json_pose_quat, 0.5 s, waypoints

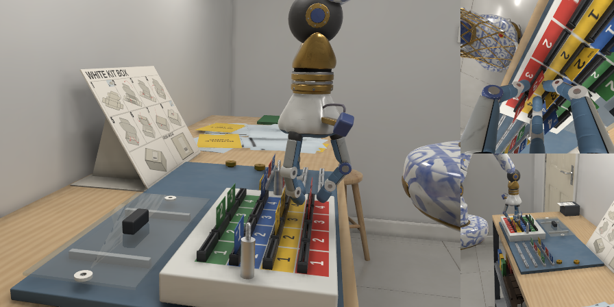R 387 166 101, -1 1 -100, 100 1 -1, 26, tips 0 -22 146, 17 10 146, -18 10 146. Base. Camera 360 818 298, 21 -95 -21, -97 -22 2
{"arm": {"position": [0.387, 0.166, 0.101], "rotation": [0.005, -0.702, -0.712, 0.000], "gripper": 0.026, "thumb": [0.000, -0.022, 0.146], "index": [0.017, 0.010, 0.146], "middle": [-0.018, 0.010, 0.146]}, "base": [0.000, 0.000, 0.000]}

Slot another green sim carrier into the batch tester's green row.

{"arm": {"position": [0.398, 0.091, 0.139], "gripper": 0.028, "index": [0.019, 0.011, 0.146], "middle": [-0.019, 0.012, 0.146]}}
